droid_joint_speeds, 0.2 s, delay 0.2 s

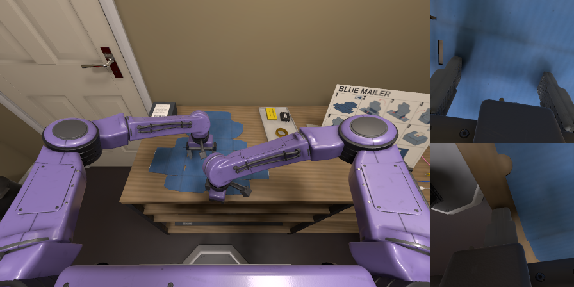R joints 96 21 67 117 -69 -84 42, 339 -17 20, -2 -3 -100, 98 -21 -1, 0. L joints 94 19 67 82 -60 -82 83, 532 58 15, 1 0 -100, -2 -100 0, 93. Torso joints 675. Base. Head 0 52. Camera 122 0 624, 62 0 -79, 0 -100 0

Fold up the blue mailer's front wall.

[-0.01, -0.01, -0.01, -0.07, 0.01, 0.01, -0.03, 1.00, 0.00, 0.00, 0.00, -0.01, 0.00, 0.00, -0.01, 0.00, 0.000, 0.000, 0.000, 0.00, 0.00, 0.00]
